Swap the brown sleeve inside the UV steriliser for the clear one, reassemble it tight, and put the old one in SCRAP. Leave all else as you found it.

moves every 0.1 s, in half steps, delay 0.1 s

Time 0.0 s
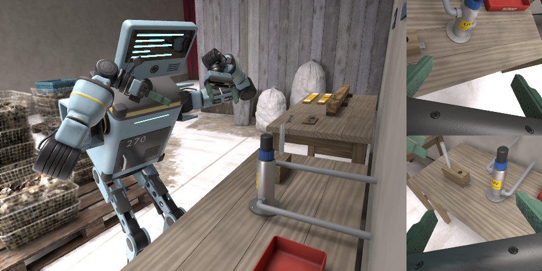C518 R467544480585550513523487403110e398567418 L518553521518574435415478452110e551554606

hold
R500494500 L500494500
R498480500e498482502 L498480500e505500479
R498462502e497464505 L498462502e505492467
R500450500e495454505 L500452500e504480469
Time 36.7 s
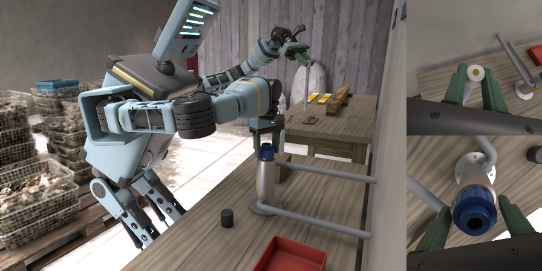C518 R548590464500600500410500455065e493540411 L609523543536557427410500456022e544541622

R500500500500500500460
R500500502500500498460
R500500502500500500490
R500500502500500500490
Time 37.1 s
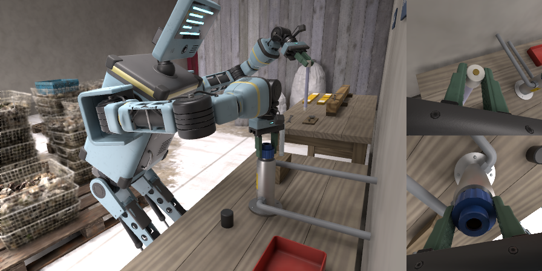C518 R548590464500600500410500456051e493540411 L609523543536557427410500456022e544541622

R500500502500500500490
hold
R500500502500492500500
R500498502500452500500
R500498502500410500500
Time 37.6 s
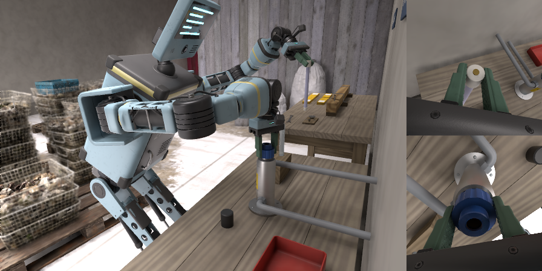C518 R548590464500600500413500450051e493540411 L609523543536557427410500456022e544541622

R500498502500390500500
R500498502498388500500
R500498502498386500500
R500498502498386500500
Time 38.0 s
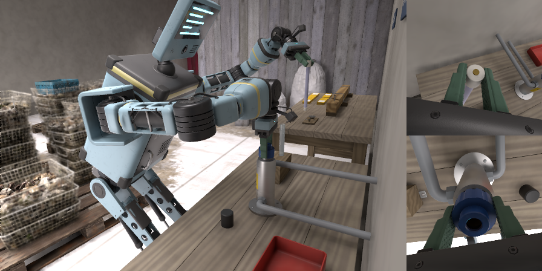C518 R548590464500600500474500404051e493541411 L609523543536557427410500456022e544541622

R500498502498386500500
R500498502498386500500
R500498502498386500500e503496504
R500498502496388499500
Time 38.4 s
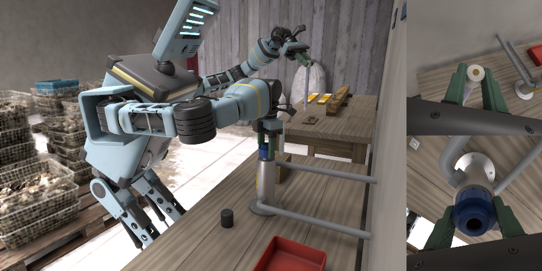C518 R548590464499600501563501422051e493542411 L609523543536557427410500456022e544541622

R500498502496388499500
R500498502498386498500
R500498502498386498500
R500498502498386498500
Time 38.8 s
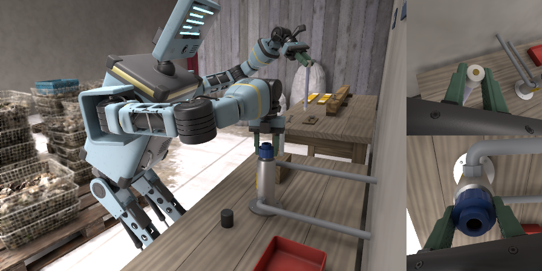C518 R548590464499600500599501483051e493543411 L609523543536557427410500456022e544541622

R500498502498386498500
R500498502500386498500
R500498502500386500500
R500498502498386500500
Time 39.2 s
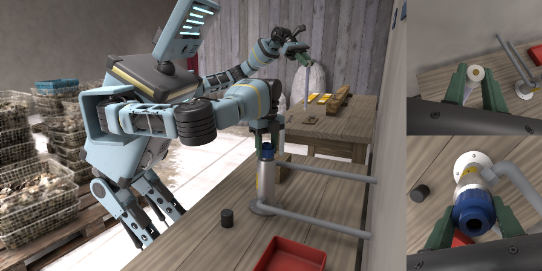C518 R548589464500600500571500570051e493544411 L609523543536557427410500456021e544541622

R500498502498388500500e498496498
R500498502498388500500
R500498502498388500500
R500498502498394500515
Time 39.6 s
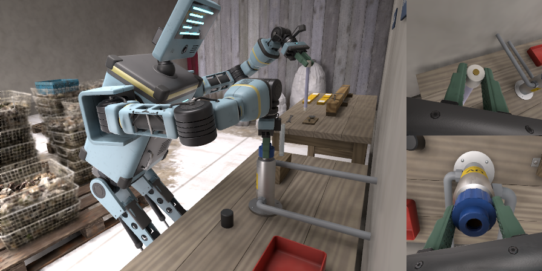C518 R548589464500600501507499600051e493544411 L609523543536557427410500456021e544541622

R500498502498432500500
R500500500
hold
hold
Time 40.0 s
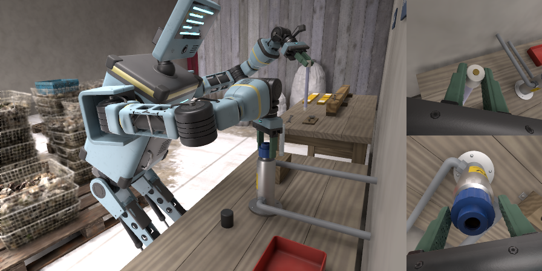C518 R548589464500600500467500594066e493544412 L609523543536557427410500456021e544541622

hold
hold
R500500500500546498500
R500500500502592498500
R500500500502610500500
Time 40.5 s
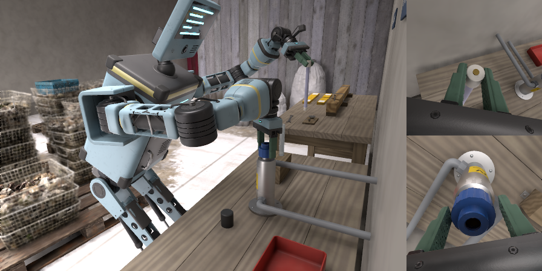C518 R548589464500600500500500600066e493544411 L609523543536557427410500456021e544541622

R500500500502612500500e498492498
R500500500500614500500
R500500498500612500500
R500500500502612500500
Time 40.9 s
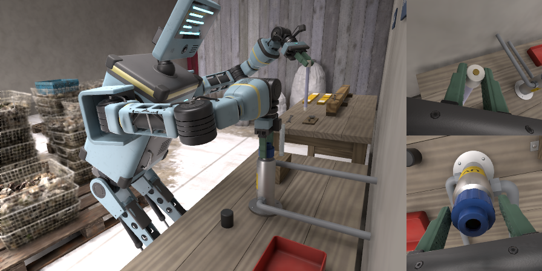C518 R548589464500600500566500575066e493543411 L609523543536557427410500456021e543540622

R500500500502612500500
R500500500502614500500
R500500500500612498500e498492498
R500500500500612498500
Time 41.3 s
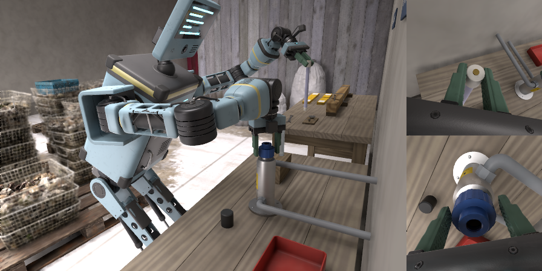C518 R548589464500600500600500491066e493543411 L609523543536557427410500456021e543540622

R500498500502612500500
R500500500502614500500
R500500500502614500500
R500500500500612500500e498492498
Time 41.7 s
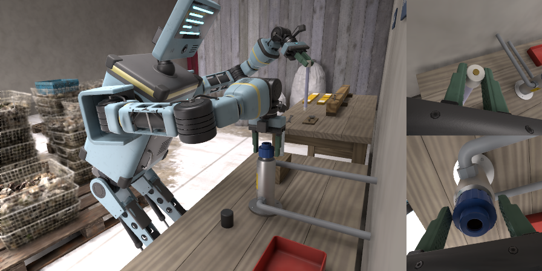C518 R548589464500600500560500420066e493542411 L609523543536557427410500456021e543540622

R500500500500612500500
R500500500500612498500
R500500500502612498500
R500500500502612500500
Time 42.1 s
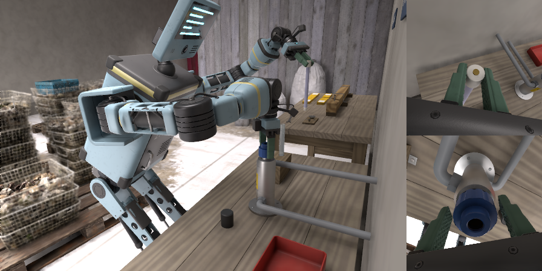C518 R548589464500600500492500400066e493541411 L609523543537557427410500456021e544541622

R500500500502612500500e500488502
R500500500500612500500
R500498500500606500500
R500502500500568500500
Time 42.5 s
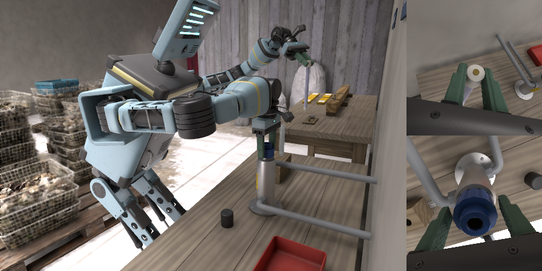C518 R548589464500600500421500439066e493539411 L609523543536557427410500456021e543540622

R500500500
hold
R500500500500500500460
R500500500500500500460
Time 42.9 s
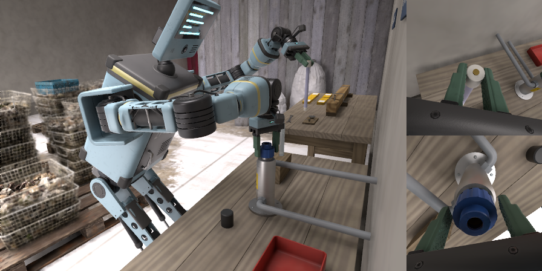C518 R548589464500600500410500456064e493539411 L609523543536557427410500456021e543540622

R500500500500500500460
R502500500502500500490
R502500500502500500490
R502500500500500500490
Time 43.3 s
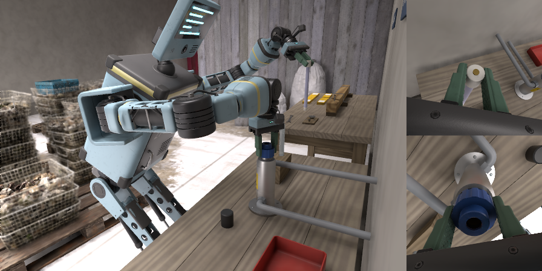C518 R548589464500600500410500456051e492539411 L609523543536557427410500456021e543540622

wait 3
R502498500
R502496500500492500500
R502494500500452500500
R502494500500412500500
R502494500500392500500
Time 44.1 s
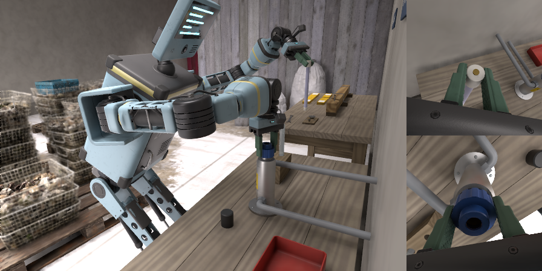C518 R548589464500600500423500437051e492540411 L609523543536557427410500456021e543540622

R502494500498386500500
R502494500498384500500
R502494502498386500500
R502494502498386500500
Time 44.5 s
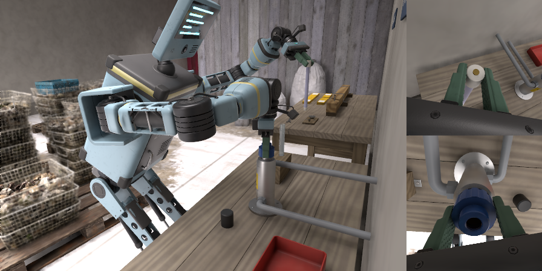C518 R548589464500600501494501400051e492541411 L609523543536557427410500456021e543540622

R502494502498386500500
R502494502498386498500
R502494502498386498500e503494504
R502494502496386499500
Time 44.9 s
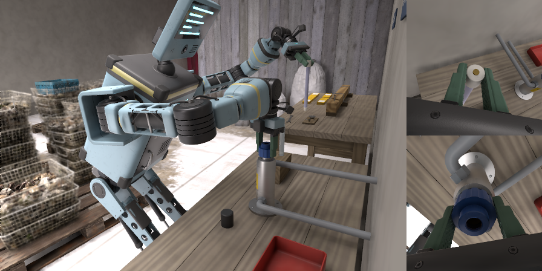C518 R548589464499600501570501429051e493542411 L609523543536557427410500456021e543540622

R502494502498386498500
R502494502498386498500
R500494502498386498500
R500494502498386498500
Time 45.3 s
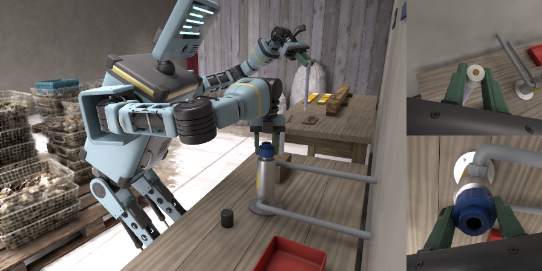C518 R548589464499600501600501504051e493543411 L609523543536557427410500456021e543540622

R500494502498388498500
R500494502498388498500
R500494502498386498500
R500494502498386498500
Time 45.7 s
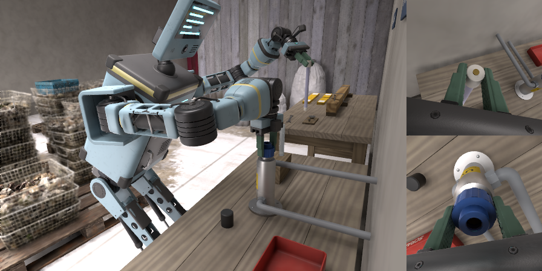C518 R548589464499600500564500577051e493544411 L610523543536557427410500456021e543540622

R500494502500388498500
R500494502498388500500e498494498
R498494502498394500500
R498496502500432498500
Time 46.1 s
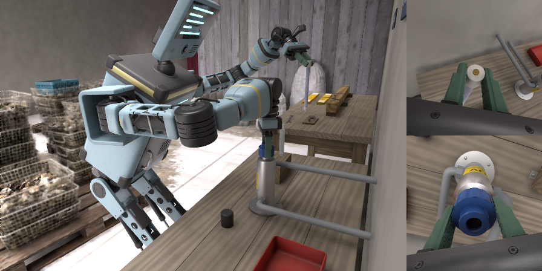C518 R548588464500600500477500597051e493544412 L609523543536557427410500456021e544541622

R500500500500476500500
R500502500
hold
hold
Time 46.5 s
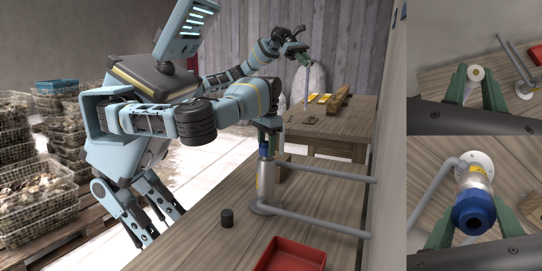C518 R548588464500600500467500594051e493544411 L609523543536557427410500456021e544541622

hold
R500478500
R500456500
R496434501
R489430506500504500500e499456506
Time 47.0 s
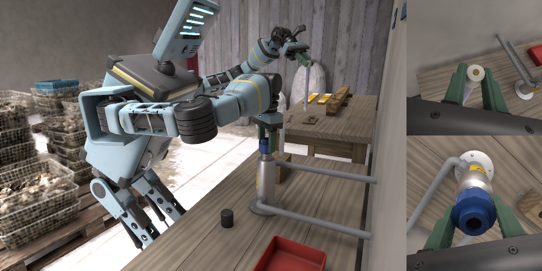C518 R548582464500600500467500594051e493540412 L609523543536557427410500456021e544541622

R466440515500518500500e487442496 Le499498504
R437460527500532500500e480452487
R414480535500542500500e477472479
R405496540502546500500e481484482
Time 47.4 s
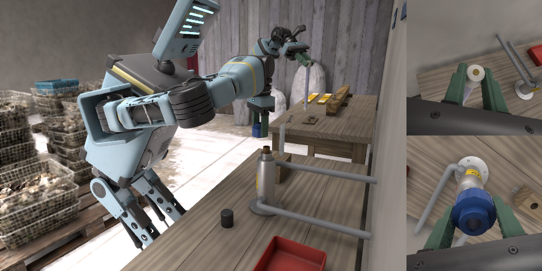C518 R538571468500600500483500599051e490530410 L609523543536557427410500456021e543540622

R405512542502552500500e483492482
R411530539502558502500e488496488
R430560530502560502500
R452586521500560502500
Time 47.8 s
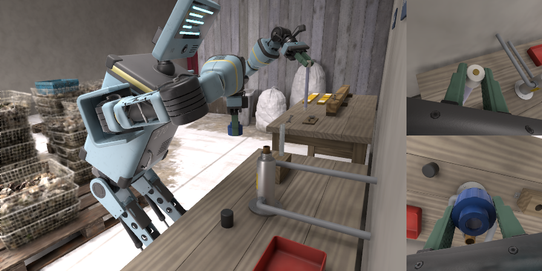C518 R519575477501600500523500597051e487530407 L609523543536557427410500456021e543541622

R473602512502556502500
R487606506502552500500
R492608503502550500500
R494608503500548500500
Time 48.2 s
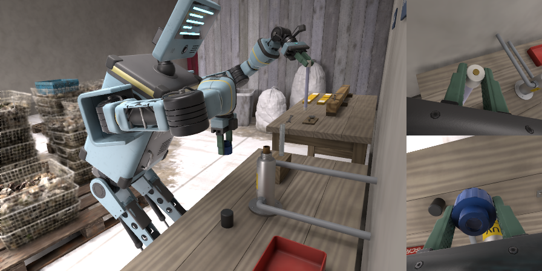C518 R513600479500600500563500577051e489541406 L609523543536557427410500456021e543540622

R494606503500548498500
R494606503500548498500
R494606501500542500500
R496604501502536500500
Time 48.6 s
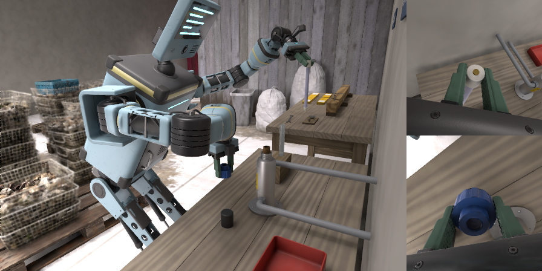C518 R512620480500600500584500554051e490555407 L609523543536557427410500456021e543540622

R496588501502522498500
R498568500
R500546500
R500532500500500500519
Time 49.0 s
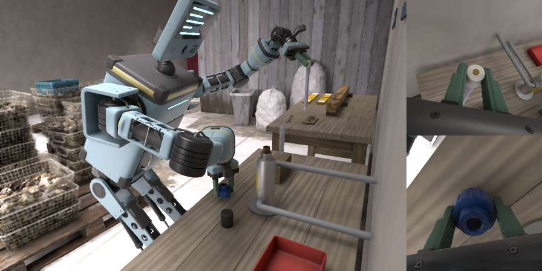C518 R511638480500600500590500543051e489565408 L609523543536557427410500456021e543540622

R500516500
hold
hold
hold
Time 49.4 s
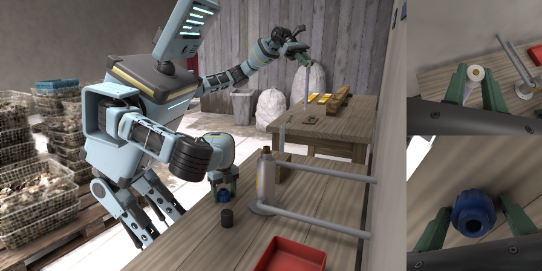C518 R511640480500600500591500543070e489566409 L609523543536557427410500456021e543540622

hold
R500478500
R500452500
R504424497502506498500
R507408491505514493500
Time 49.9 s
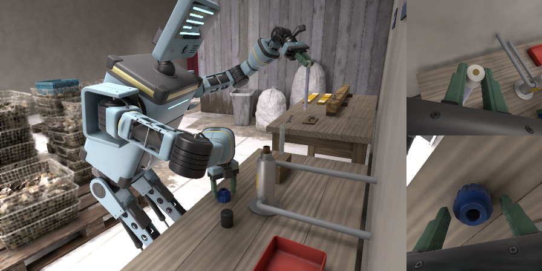C518 R512631479501600501591499541070e488561407 L609523543536557427410500456021e543541622

R517402479514532484500e468448458
R530402467523550475500
R536404458532562471500
R540406452540568470500
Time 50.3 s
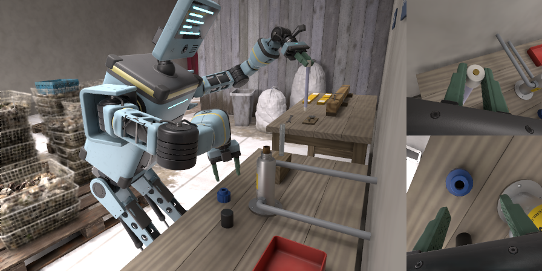C518 R517610473520597512598479507070e477553395 L609523543536557427410500456021e543540622

R541406450548570471500
R542406452553568474500e399494442
R542406452558564480500e405494455
R542406454562558481500e410500466
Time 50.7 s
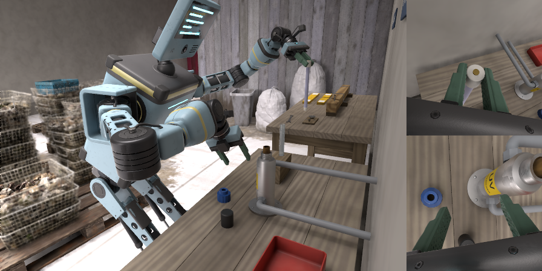C518 R527587462551580532578472444070e456551384 L609523543536557427410500456021e543540622

R543418462564554483500e424508475
R545434473563546487500
R544464494551534491500
R538488509538522495500
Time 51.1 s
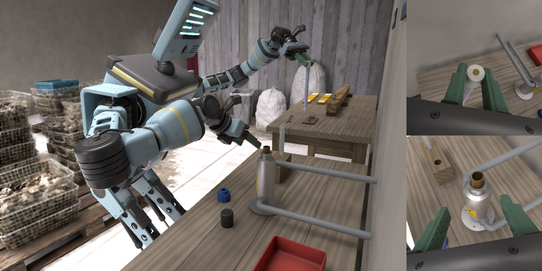C518 R535576457568561541556493417070e445554380 L609523543537557427410500456021e543541622

R520500511520510497500
hold
R500500500
hold
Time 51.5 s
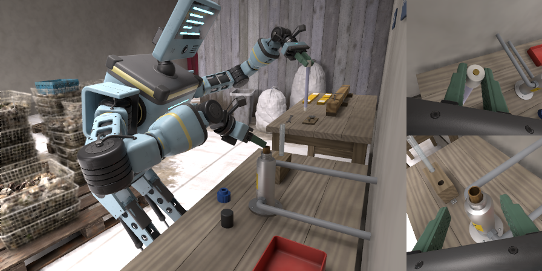C518 R538576458570556543552500415070e446556381 L609523543536557427410500456021e543540622

hold
hold
R516514510500500500485
R531526522
R540532527
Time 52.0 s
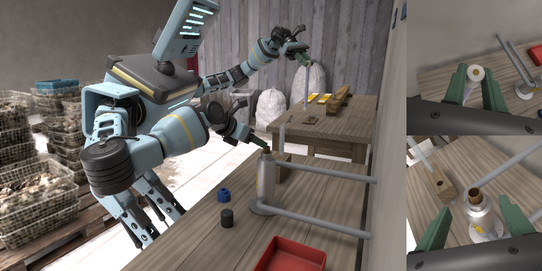C518 R541578461570556543552500415055e450558382 L609523543537557427410500456021e543541622

R542532524
R535528521e539516519
R525522517e528508514
R514510510
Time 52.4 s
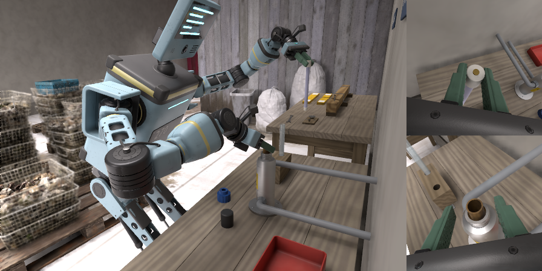C518 R549584465570556543552500415055e458562385 L609523543536557427410500456021e543540622

R505504503
hold
R500500498500500500464
R500498500
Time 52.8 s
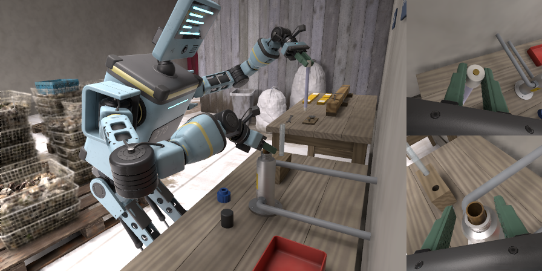C518 R549585465570556543552500415051e459562386 L609523543536557427410500456021e543540622

hold
hold
hold
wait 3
R500484500500500500504
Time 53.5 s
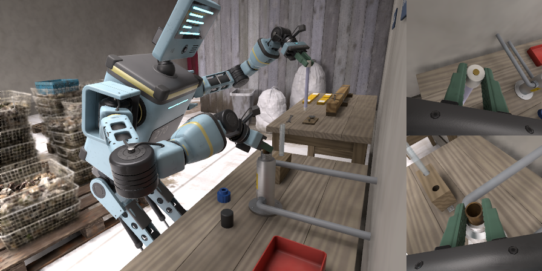C518 R549585465570556543552500415023e459562386 L609523543536557427410500456021e543540622

R500466500
R500444500
R498430500
R500414500e512454502
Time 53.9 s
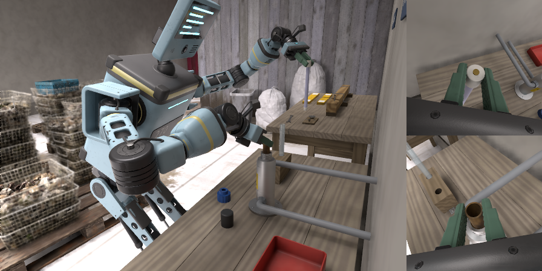C518 R549576465570556543552500415022e460557386 L609523543536557427410500456021e543540622

R500408500e512448502
R500404502e515448506
R498406502e513452506
R500404500e513452508
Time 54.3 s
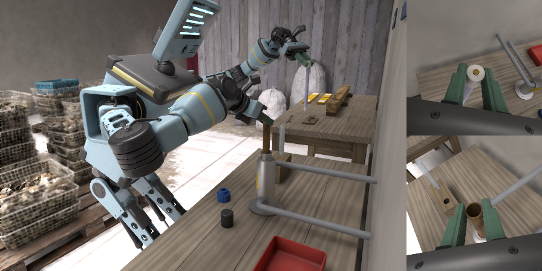C518 R549556466570557543552500415022e463546386 L609523543536557427410500456021e543540622

R500406500e514452510
R500404500
R499406496502502500500
R495422479511510508500
